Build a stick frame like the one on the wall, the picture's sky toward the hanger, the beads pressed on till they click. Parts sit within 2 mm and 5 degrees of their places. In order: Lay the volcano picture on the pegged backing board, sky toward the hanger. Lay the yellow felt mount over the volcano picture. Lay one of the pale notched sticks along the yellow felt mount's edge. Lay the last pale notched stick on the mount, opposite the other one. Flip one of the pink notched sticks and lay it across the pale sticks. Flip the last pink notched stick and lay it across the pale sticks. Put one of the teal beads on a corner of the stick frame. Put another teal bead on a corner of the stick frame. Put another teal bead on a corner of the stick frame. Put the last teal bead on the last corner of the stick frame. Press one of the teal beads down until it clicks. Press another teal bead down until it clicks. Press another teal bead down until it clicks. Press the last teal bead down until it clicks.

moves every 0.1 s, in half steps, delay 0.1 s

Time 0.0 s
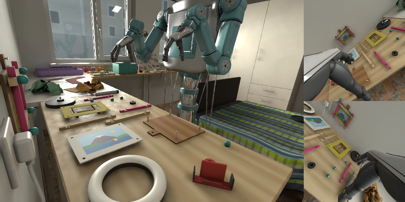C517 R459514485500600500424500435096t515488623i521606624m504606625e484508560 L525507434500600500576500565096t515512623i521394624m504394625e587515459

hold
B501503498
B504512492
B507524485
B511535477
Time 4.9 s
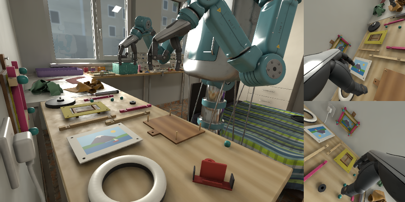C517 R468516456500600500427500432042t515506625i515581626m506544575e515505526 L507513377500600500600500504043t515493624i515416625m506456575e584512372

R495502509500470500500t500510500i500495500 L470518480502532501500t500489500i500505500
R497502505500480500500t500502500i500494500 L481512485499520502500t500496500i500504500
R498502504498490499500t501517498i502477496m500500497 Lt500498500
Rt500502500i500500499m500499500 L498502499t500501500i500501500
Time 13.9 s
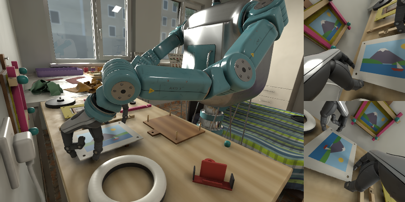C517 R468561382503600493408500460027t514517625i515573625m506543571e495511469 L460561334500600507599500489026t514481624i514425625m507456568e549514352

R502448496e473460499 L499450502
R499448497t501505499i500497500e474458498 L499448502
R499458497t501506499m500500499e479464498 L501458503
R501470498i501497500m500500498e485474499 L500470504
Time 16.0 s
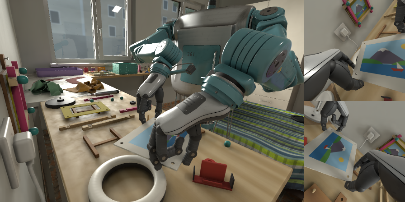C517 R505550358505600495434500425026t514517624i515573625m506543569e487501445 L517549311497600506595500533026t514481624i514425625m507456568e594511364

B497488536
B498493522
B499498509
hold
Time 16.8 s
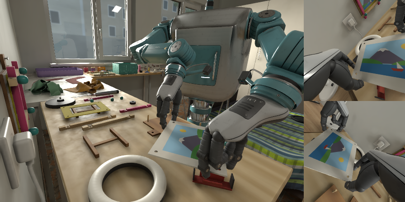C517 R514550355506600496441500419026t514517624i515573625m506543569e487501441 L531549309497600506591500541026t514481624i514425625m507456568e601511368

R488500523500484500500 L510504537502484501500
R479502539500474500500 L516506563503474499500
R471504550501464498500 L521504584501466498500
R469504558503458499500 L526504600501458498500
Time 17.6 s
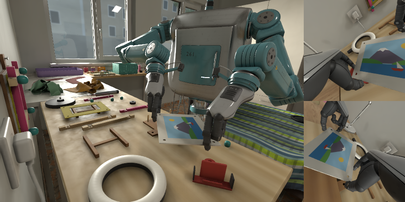C517 R504551374507600500484501401026t514518624i515573625m506543569e464502462 L540551340496600505563499578026t514481624i514425625m507456568e617533388

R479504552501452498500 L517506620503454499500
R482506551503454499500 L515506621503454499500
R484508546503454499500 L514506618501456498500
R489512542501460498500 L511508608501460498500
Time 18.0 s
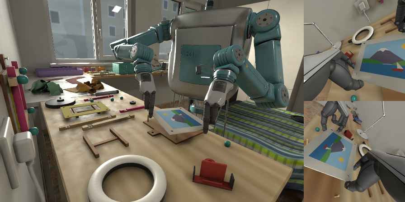C517 R499552385507600504516503401026t514518624i515573625m506543569e456498472 L543553365494600505534497594026t514481624i514425625m507456568e616541404

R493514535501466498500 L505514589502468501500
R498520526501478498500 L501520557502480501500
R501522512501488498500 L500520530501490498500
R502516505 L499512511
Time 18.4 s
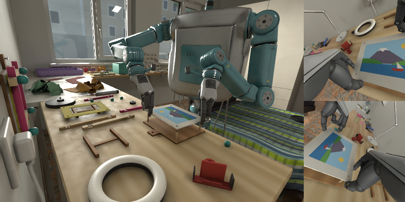C517 R497555390507600505535502406026t514518624i515573625m506543569e454498475 L545555379493600504516497599026t514481624i514425625m507456568e614544413

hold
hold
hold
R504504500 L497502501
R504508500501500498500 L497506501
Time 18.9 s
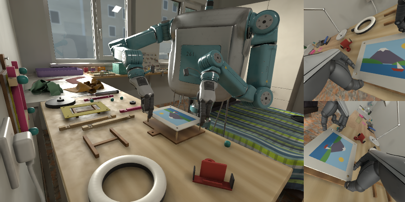C517 R497557391507600506537503407025t514518624i515573625m506543569e455499476 L545557381494600504514497599026t514481624i514425625m507456568e614544414

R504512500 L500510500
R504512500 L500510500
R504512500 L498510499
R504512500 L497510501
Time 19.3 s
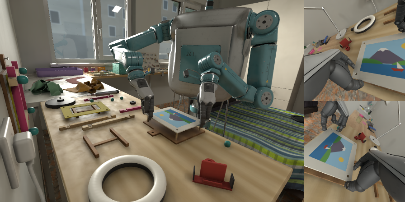C517 R497559391507600506537503407025t514518624i515573625m506543569e455500476 L545559381494600504514496599026t514481624i514425625m507456568e615544415

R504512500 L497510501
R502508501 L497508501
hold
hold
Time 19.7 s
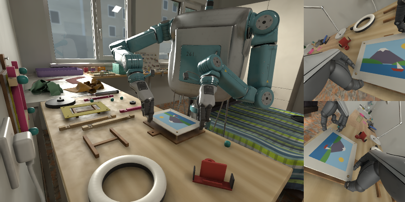C517 R497561391507600506537503407025t514518624i515573625m506543569e456501476 L545561381494600504514496599026t514481624i514425625m507456568e616544415

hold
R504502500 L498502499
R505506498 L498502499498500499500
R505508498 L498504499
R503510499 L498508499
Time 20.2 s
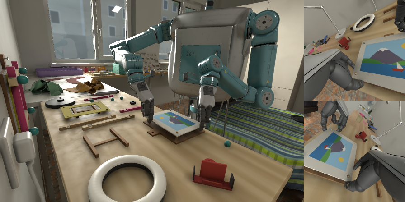C517 R497562391507600506536503407025t514518624i515573625m506543569e456501476 L545561381495600504514497599026t514481624i514425625m507456568e616544415

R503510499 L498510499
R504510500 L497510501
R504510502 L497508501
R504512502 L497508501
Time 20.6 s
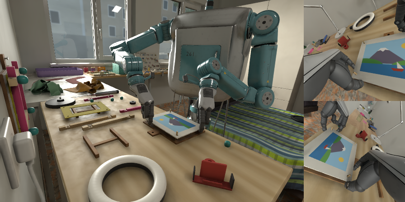C517 R497564391508600506537503407025t514518624i515573625m506543569e456502475 L545564381495600504514497599026t514481624i514425625m507456568e617545416

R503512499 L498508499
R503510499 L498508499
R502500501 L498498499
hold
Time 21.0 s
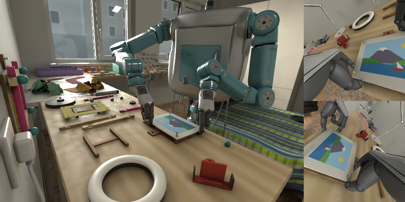C517 R497565391508600506537502407025t514518624i515572625m506543569e457503476 L545565381495600504514497599026t514481624i515425625m507456568e618545416

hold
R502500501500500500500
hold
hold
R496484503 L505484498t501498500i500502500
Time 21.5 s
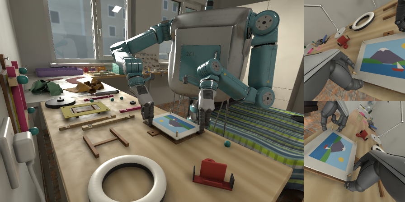C517 R497565391508600506536503407025t514518624i515572625m506543569e457503476 L545564380495600504514497599026t514481624i515425625m507456568e618545416

R489468503t501503500i501500500m500500502 L514466496t500499500i500501500
R486448501t501500500i500503500m500500504 L514450496t500501500i500499500
R491440500t500497500i499505500m500500505 L508442498t500503500m500500501
R496448500 L503448499m500500503
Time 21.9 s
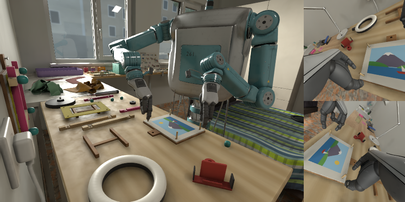C517 R495555391508600506537502407025t515519624i515575625m506543572e454498477 L547555380495600504514497599026t514481624i515425625m507456568e615544414

R500464500 L501464498m500500504
R500482500 L500482500t501500500m500500504
Lt501500500m500500503
hold
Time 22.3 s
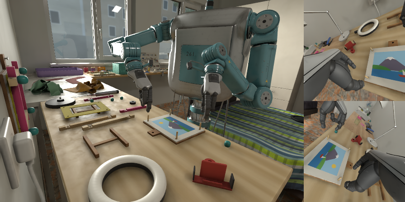C517 R495550391508600506537503407028t515517624i515577625m506543574e453496477 L547550380495600504514497599027t515483624i515424625m507456573e612544412

hold
hold
hold
L501500498
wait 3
Lt500501500i501498501m500500501
Lt500507501i502491502m499499512
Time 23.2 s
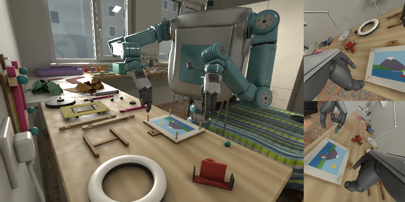C517 R495550391508600506537503407028t515517624i515577625m506543574e453496477 L548550380495600504514497599028t515483624i515423625m507456574e612544412

Lt500517501i504484502m498488533
Lt500525499i505477499m499459546
Lt500522497i506480497m501445536
Li505488497m502457517
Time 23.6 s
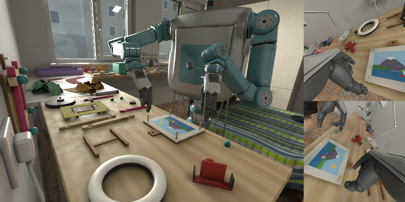C517 R495550391508600506537503407028t515517624i515577625m506543574e453496477 L548550380495600504514497599081t515506624i520399626m505421623e612544412

Lm501473503
hold
Li501499500
hold
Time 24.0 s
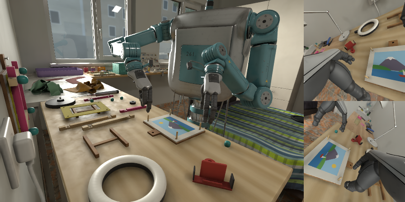C517 R495550391508600506537503407028t515517624i515577625m506543574e453496477 L548550380495600504514497599096t515512623i523394624m506394626e612544412

Rt500498501i501503501m500500503
Rt500490501i503512502m499503518
Rt500480501i504520501m498519539
Rt500475498i507524498m500552545
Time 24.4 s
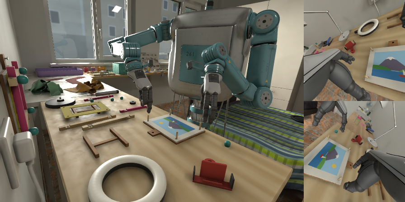C517 R495550391508600506537503407046t515507626i517589627m505547595e453496477 L548550380495600504514497599096t515512623i524394624m506394626e612544412

Rt500480497i507517497m501553531
Rm502539510
Rm501520500
hold
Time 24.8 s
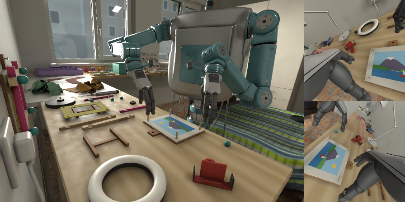C517 R495550391508600506537503407096t515488623i524605624m506599625e453496477 L548550380495600504514497599096t515512623i524394624m506394626e612544412

Rm500505500
Rt500507501i500493501m500495500 Lt500494502i500503501m500503500
Rt500509503i500494502m500497501 Li500505501m500504500
Rt500509502i500495501m500497500 Lm500504500
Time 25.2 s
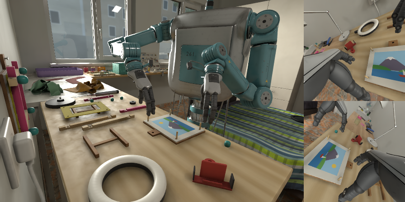C517 R495550391508600506537503407094t515493624i524601625m506602625e453496477 L548550380495600504514497599096t515508624i524397625m506397626e612544412

Rt500502500 Li500504500m500504499
Rt500504500i500497500m500498500 Lt500495501i500501501m500501500
Lt500499500i500501500m500502500
Li500501500
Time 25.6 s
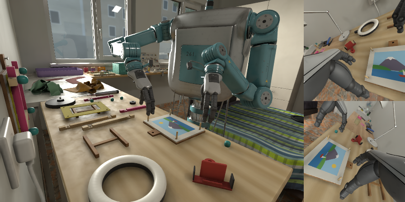C517 R495550391508600506537503407088t515497625i524598626m506601625e453496477 L548550380495600504514497599090t515504625i524399626m506399625e612544412

Rm500499500 Li500499499
Lt500501500i500497499
Li500498499
Rt500495499i500502500m500499500 Li500497499
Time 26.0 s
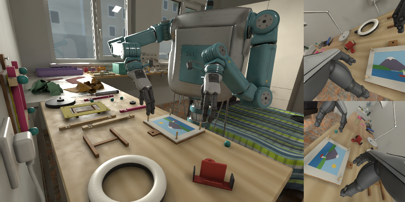C517 R495550391508600506537503407085t515499625i524597626m506600625e453496477 L548550380495600504514497599088t515506625i523404627m506401625e612544412

R495500502t500499499i500497500m500497500 L502500496500502500500i500498499
R479500505498498499500t500506500i500491500m500491500 L512498482496506500500i501495498
R458502511497494501500t500511500i500489500m500488500 L527498462490510497500
R430504521499492502500t500511500i500489500m500488500 L547496437487516495500e565486460
